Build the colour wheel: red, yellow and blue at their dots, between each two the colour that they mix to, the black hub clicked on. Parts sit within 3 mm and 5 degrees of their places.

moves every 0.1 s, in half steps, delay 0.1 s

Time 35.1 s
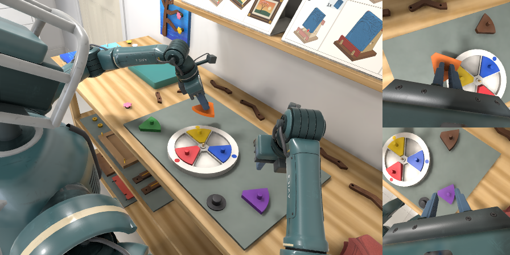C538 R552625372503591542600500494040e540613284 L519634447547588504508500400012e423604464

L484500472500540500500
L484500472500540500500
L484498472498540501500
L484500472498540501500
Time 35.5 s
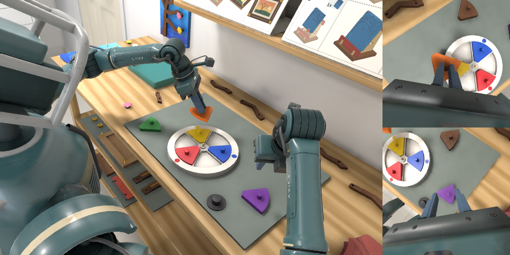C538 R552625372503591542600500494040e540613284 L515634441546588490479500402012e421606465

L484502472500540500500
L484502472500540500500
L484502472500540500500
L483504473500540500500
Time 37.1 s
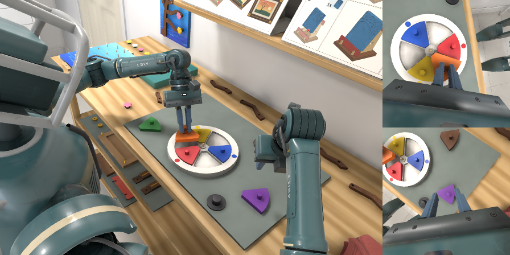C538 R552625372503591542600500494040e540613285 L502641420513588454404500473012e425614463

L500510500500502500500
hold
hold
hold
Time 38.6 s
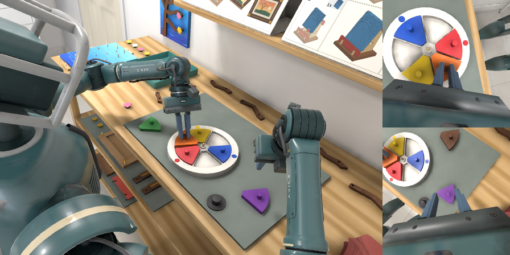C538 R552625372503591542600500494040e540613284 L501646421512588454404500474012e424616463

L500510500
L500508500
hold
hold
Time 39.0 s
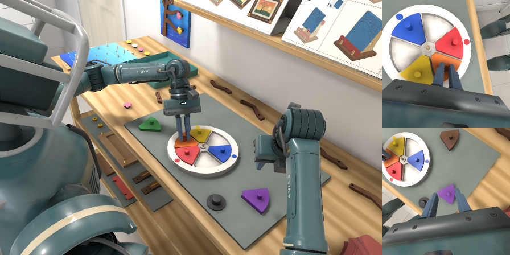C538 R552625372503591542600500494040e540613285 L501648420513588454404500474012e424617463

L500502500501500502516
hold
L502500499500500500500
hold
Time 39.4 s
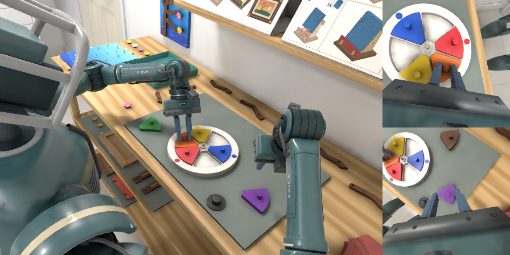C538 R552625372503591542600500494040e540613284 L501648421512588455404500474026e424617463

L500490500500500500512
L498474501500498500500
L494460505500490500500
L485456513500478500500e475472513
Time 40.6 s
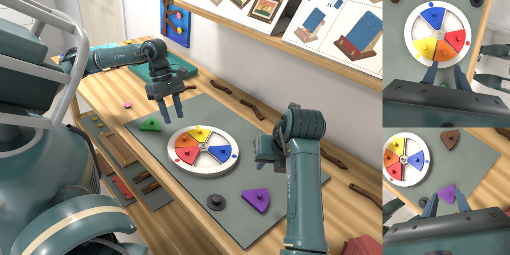C538 R552625372503591542600500494040e540613285 L492634428531589467427500431040e408609469

L475494523503462500500
L475496523501462502500
L474498522501460502500
L474500522501462502500
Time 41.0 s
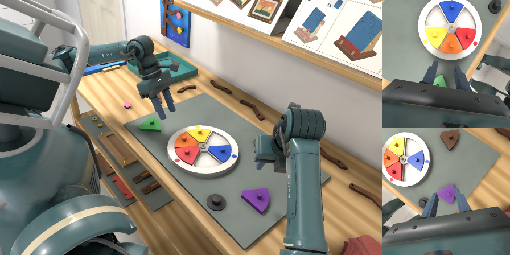C538 R552624372503591542600500494040e540613285 L487633433538590478449500414040e400607470

L475502523501462502500
L474504525500462503500
L474506525500460503500
L472508523501462502500
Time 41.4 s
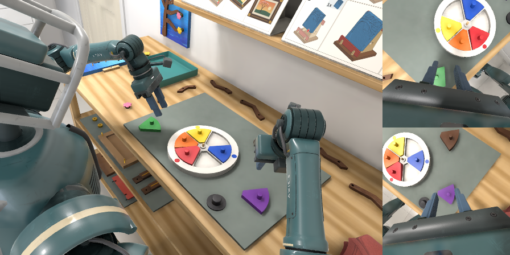C538 R552624372503591542600500494040e540613285 L482633438541591489475500403040e393607470

L475512523501462502500
L475518523500462503500
L478524521500466503500
L483526517501474502500
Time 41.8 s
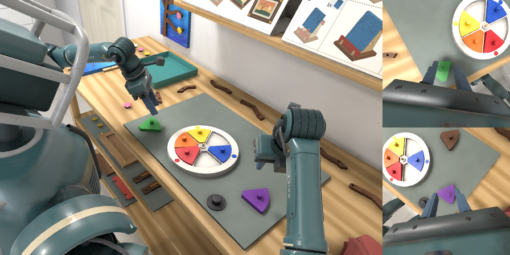C538 R552624372503591542600500494040e540613285 L476636443541591501503500400040e387607470

L489526512500482500500
L495526507500488500500
L498520504
L500512500
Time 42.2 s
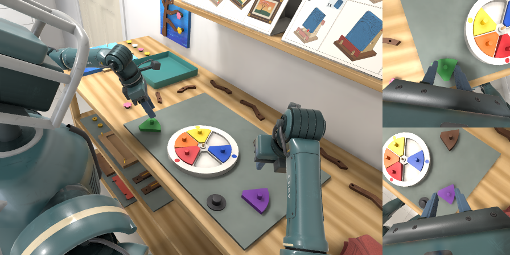C538 R552624372503591542600500494040e540613285 L474641445540591507518500402040e384608469

L500506500
hold
hold
hold
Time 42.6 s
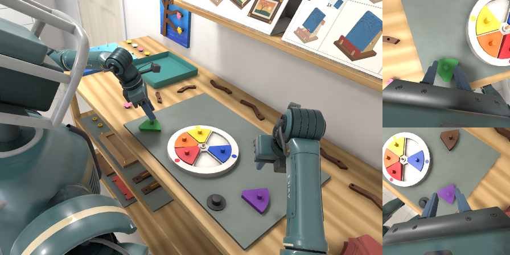C538 R552624372503591542600500494040e540613285 L474643445540591508518500402040e384609469

L500512497
L502524496e497500500
L500530497
L499528498500498500500
L499524498
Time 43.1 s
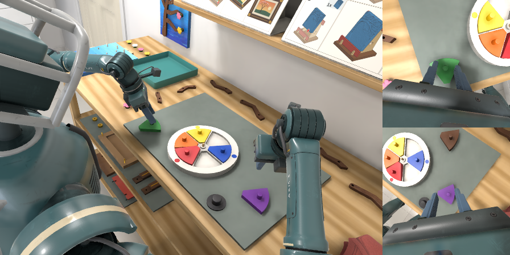C538 R552624372503591542600500494040e540612285 L474647445540591508518500402040e384609469

L500516500500500500460
L500508500
L500504500
L500502500
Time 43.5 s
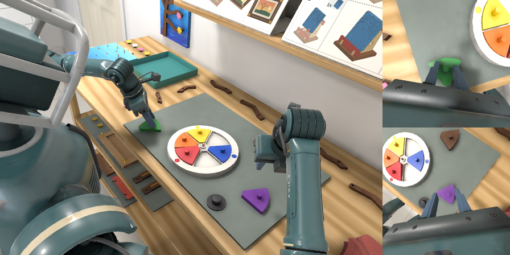C538 R552625372503591542600500494040e540613284 L474651445540591508519500402028e383610469

hold
hold
hold
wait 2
L504484499
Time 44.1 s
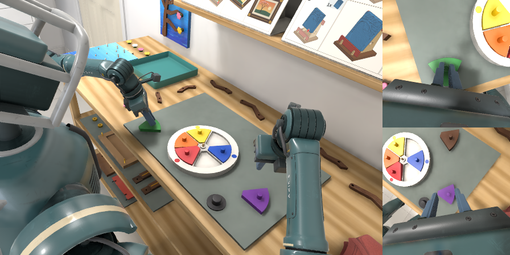C538 R552624372503591542600500494040e540613284 L474651445540591508519500402012e383610469

L510466497500498500500
L532448489500496500500
L554442481500494500500
L576446473500494500500
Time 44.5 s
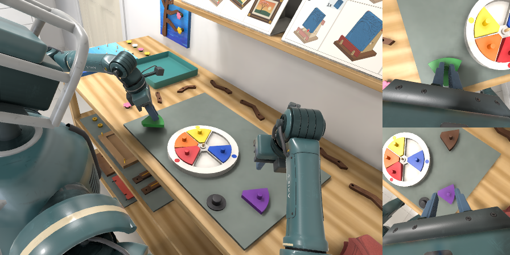C538 R552624372503591542600500494040e540613285 L478643443540591508520500402012e388609470

L591456468500492500500
L600470466500490500500
L604480465500488500500
L604490465500490500500
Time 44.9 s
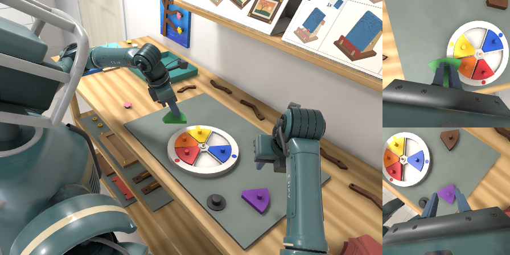C538 R552624372503591542600500494040e540612285 L497635437538592511527500404012e411605468

L604500465500490497500e599486459
L600510466500490497500e592490454
L594518469500490497500e582496452
L576528475
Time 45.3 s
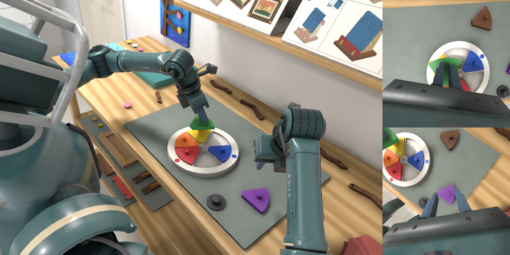C538 R552624372503591542600500494040e540612284 L519635430537592513534500406012e433602459

L554534483500496500500
L532528491500496500500
L515524496
L504516499
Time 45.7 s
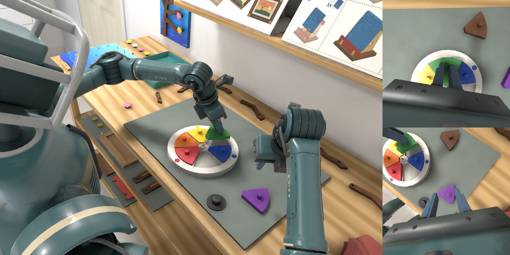C538 R552624372503591542600500494040e540613285 L529641426537592515537500407012e443603452

L503510500
hold
hold
hold
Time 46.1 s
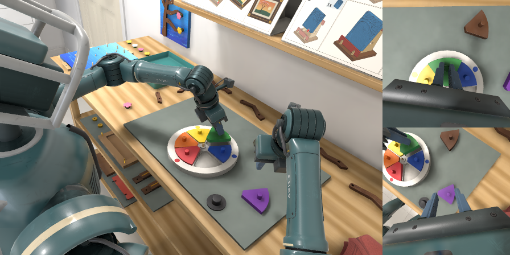C538 R552625372503591542600500494040e540613285 L529643426537592515537500407012e444605452

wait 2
L499502498
L500506497500502500500
L502510496
L502510499500502500500
L500510500
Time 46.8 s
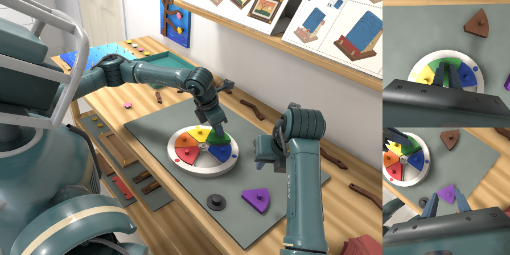C538 R552625372503591542600500494040e540613285 L530645426537592515536500407012e444605452

L500510500
L500510500
L500510500
L500510500
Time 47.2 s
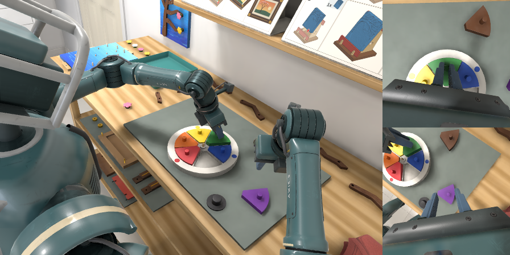C538 R552625372503591542600500494040e540613285 L530647426537592514536500407012e444606452

L500510500
L500508500
hold
hold
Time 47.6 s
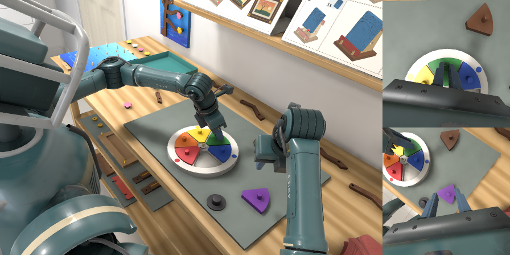C538 R552624372503591542600500494040e540613285 L530649426537592514536500407012e443607452

R500502497500496500500 L500502500500500500516
R499506496500488500500 L500498500500500500528
R499514493500480500500 L498484501
R496524493499474498500 L495466504
R496542493499470498500 L477448516
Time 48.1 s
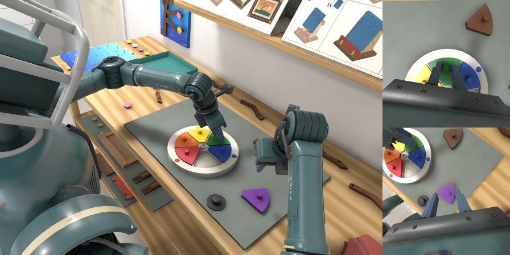C538 R552626371499591542600500502040e539614284 L529647426537592514536500407030e443607452

R496556495498470501500 L458440530
R496558498498480501500 L438440547
R497550503500490500500 L426450554499500498500
R498538501 L418458561500500497500
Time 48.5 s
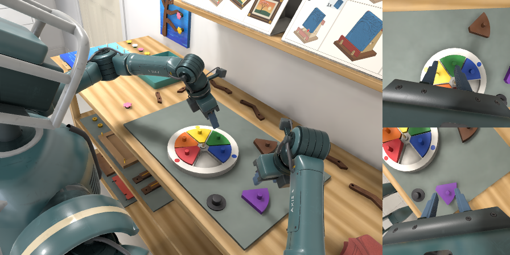C538 R552636370491591540598500521040e538618282 L522636432538592515536500407040e436602457

R500524503500498500500 L416464562
R501514502 L416470562
R500508503 L419476560500500500500
R500504500 L427482553
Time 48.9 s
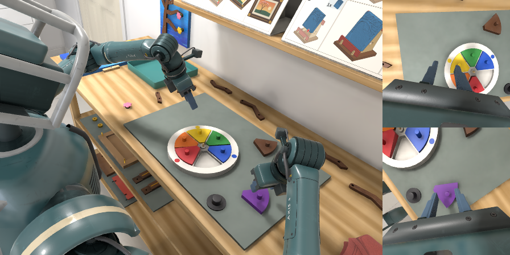C538 R551642370490591540597500523040e538620281 L504628444539591515536500407040e418600466

L439486543500500500500
L458492530
L473496520
L488498510
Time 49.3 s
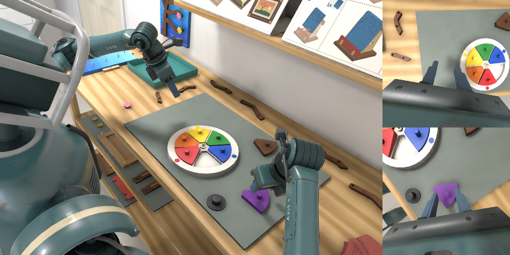C538 R551643370490591540597500523040e538620281 L492625454540591515536500407040e404601469

hold
hold
L500500500
R500502500
R500512503
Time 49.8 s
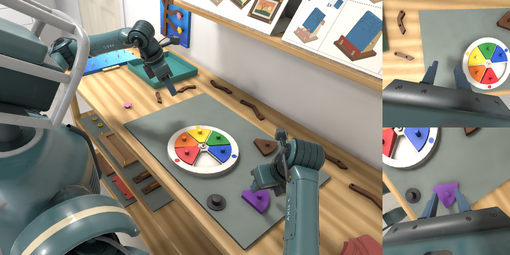C538 R551643370490591540597500523040e538620281 L490624455539591515536500407040e402601469

R500524503
R500530503
R501530502
R500524500
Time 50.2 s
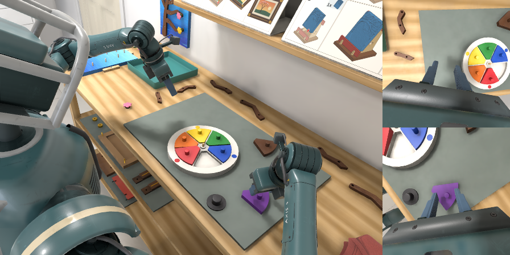C538 R551647371490591540597500523040e537622280 L490624455539591515536500407040e402601469

R500516500500500500460
R500508500
R500506500
hold
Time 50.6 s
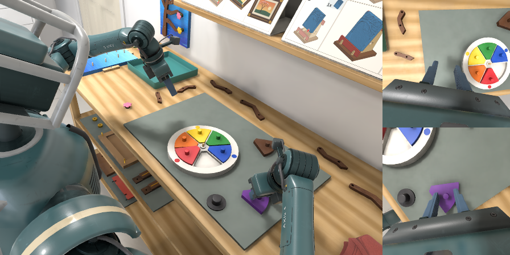C538 R551650371490591540597500523031e537623280 L490624455539591515536500407040e402601469

hold
hold
hold
hold
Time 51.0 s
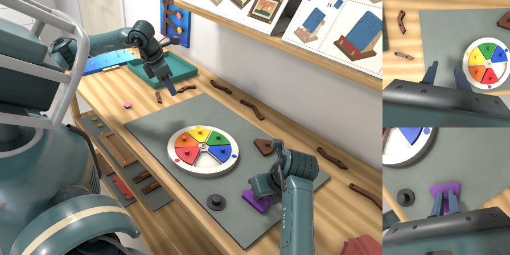C538 R551651371490591540597500523012e537623280 L490624455539591515536500407040e402601469

hold
R498484501500502500500
R494466505500506500500
R483450517500516500500
R472446529500526500500
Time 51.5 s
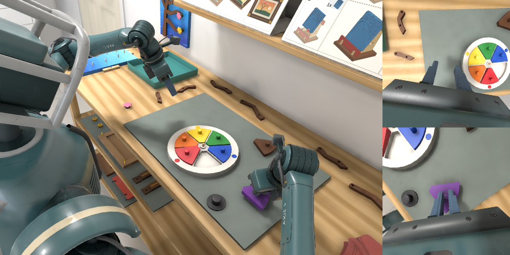C538 R550646372492591540598500520012e537622280 L490624455539591515536500407040e402601469

R463452536500532500500
R460462539500536500500
R460474539500538500500
R461480541500538500500
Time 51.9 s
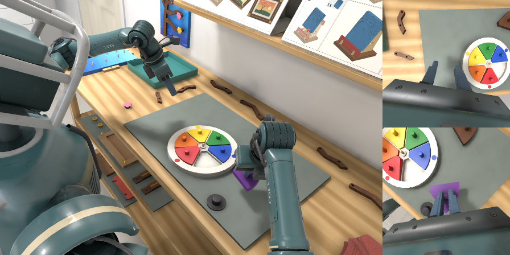C538 R543637379502591541600500496012e539619287 L490624455539591515536500407040e402601469

R460486539500538500500
R458490540500538500500
R458494537500538500500
R458498537500540500500
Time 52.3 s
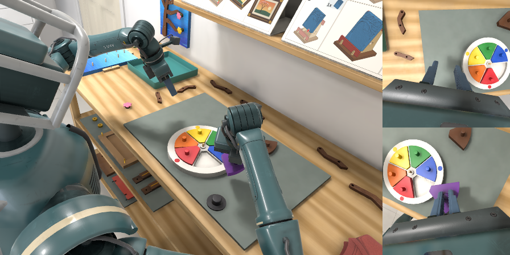C538 R534634388513591539595499469012e541617298 L490624455539591515536500407040e402601469

R460502539500540500500
R460508539501538502500
R460514536501538502500e493476560
R461518535500536500500e492470556
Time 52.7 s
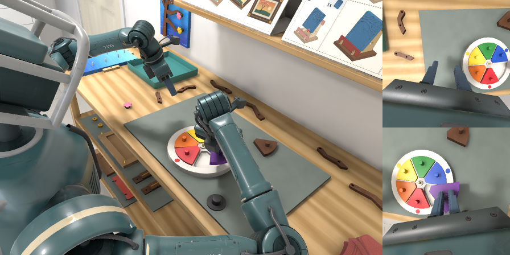C538 R526635395523591534583500444012e541616312 L490624455539591515536500407040e402601469

R468522530500530500500e492476546
R474528522500522500500e493482535
R485526513500514500500e495492519
R492522506498508501500e498502510
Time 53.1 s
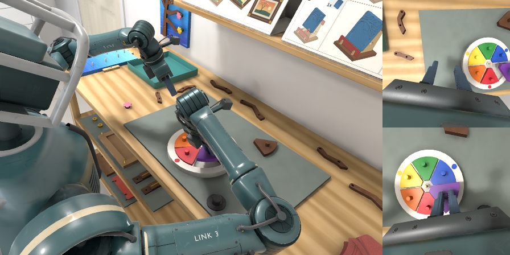C538 R519640401530591529570499429012e539610321 L490625455539591515536500407040e402601469

R497514503
R498510501
hold
R500502500
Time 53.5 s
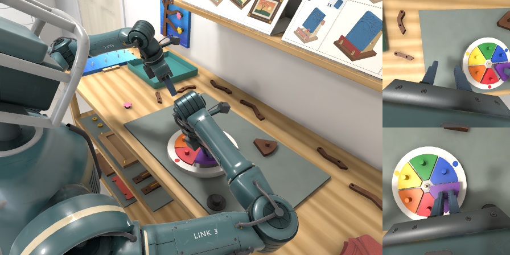C538 R519643402530591528569499427012e539611323 L490625455539591515536500407040e402601469

hold
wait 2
R500502500
R500506500
R502508499
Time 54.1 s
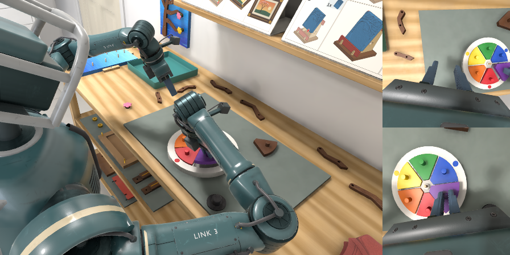C538 R519643402530591528569499427012e539611323 L490624455539591515536500407040e402601469

R500510497
R499510498
R500510500
R501510502
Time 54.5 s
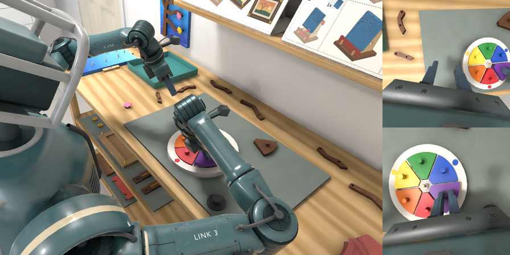C538 R519645401530591528569499427012e539612322 L490624455539591515536500407040e402601469

R500510500
R500510500
R500510500
R500508500
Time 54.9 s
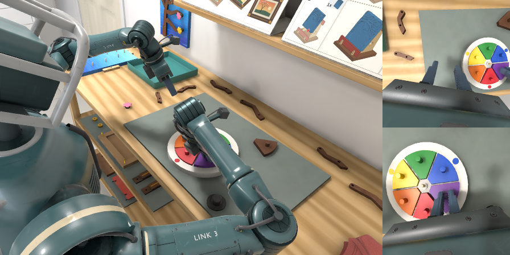C538 R519647401530591528569499427012e539613322 L490624455539591515536500407040e402601469

hold
hold
R500502500500500500516
hold
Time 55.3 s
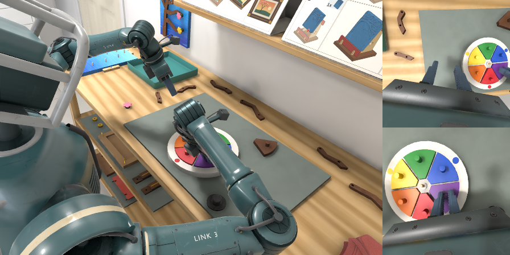C538 R519648401530591528569500427012e539614322 L490624455539591515536500407040e402601469

hold
hold
hold
hold
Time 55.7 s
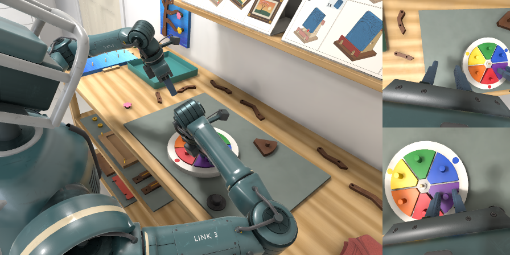C538 R519648401530591528569500427028e539614322 L490624455539591515536500407040e402601469

R500492500500500500526
R500474500
R503454485498496501500
R505438459497490503500
R509442430495484504500
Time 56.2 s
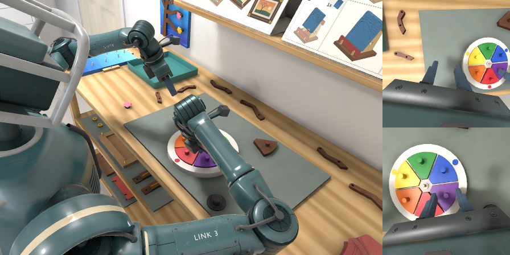C538 R519643400530591528569500428049e539611321 L490625455539591515536500407040e402601469

R511458407495478504500
R513484398494474505500
R514506395492474506500
R512528412494478505500
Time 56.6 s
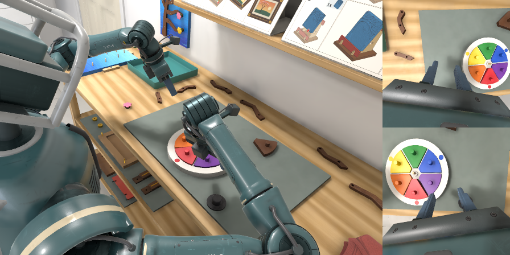C538 R521634383523593529579499439054e542608304 L490624455539591515536500407040e402601469

R510542437495484504500
R508544462497490503500
R504534483
R502522496
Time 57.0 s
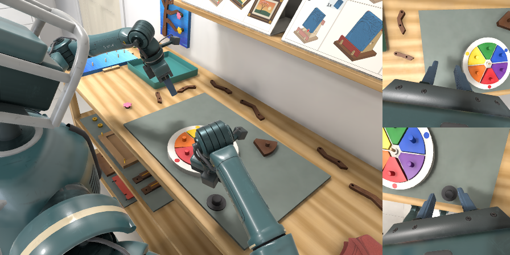C538 R523641369516595528586500449054e540613286 L490624455539591515536500407040e402601469

R500514500
R500508500
hold
hold
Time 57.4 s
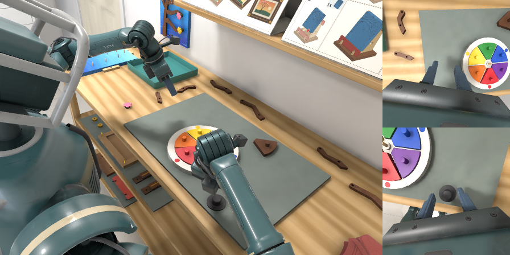C538 R523645368516595528586500450054e539614285 L490624455539591515536500407040e402601469

hold
R503516500
R503532500
R503534500498500501500
R502526499498500501460
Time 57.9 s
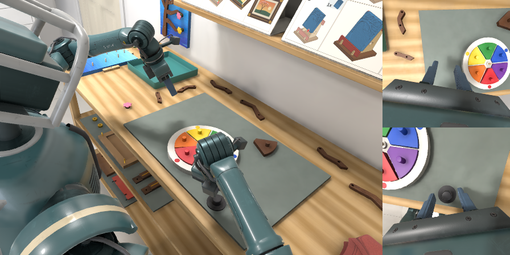C538 R524648368516595528586500450054e539615284 L490624455539591515536500407040e402601469

R500518500500500500460
R500512500500500500460
R500504500500500500460
R500500500500500500466
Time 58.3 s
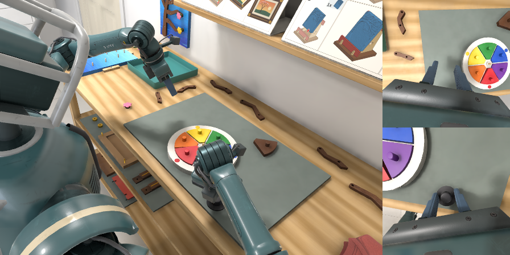C538 R524652368516595528586500450034e539617283 L490624455539591515536500407040e402601469

hold
hold
hold
hold
R500484503
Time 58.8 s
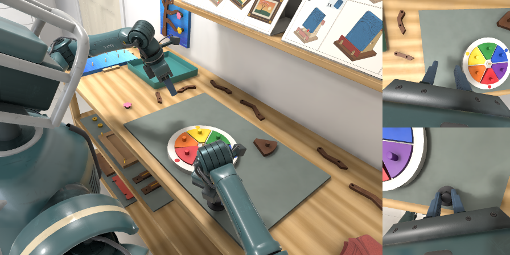C538 R524652368516595528586500450024e539617283 L490624455539591515536500407040e402601469

R499464511500498500500
R494444534500496500500
R491434557500494500500
R487440584500494500500e513466599
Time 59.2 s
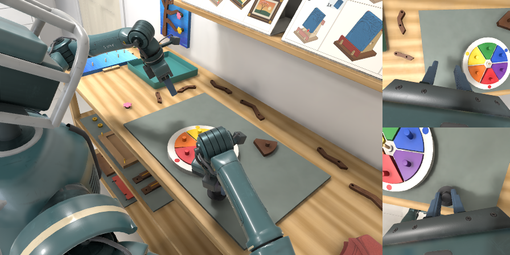C538 R523644373515595528587500451024e540615288 L490624455539591515536500407040e402601469

R484452599500492500500
R482468609500490500500
R482480612500490500500
R484496612502490499500
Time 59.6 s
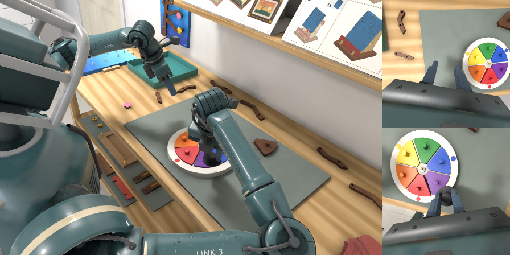C538 R520635394513595528590500457024e541609310 L490624455539591515536500407040e402601469

R483508608502490499500
R486522590502492499500
R491530567502494499500
R497532539503496500500 L500500500
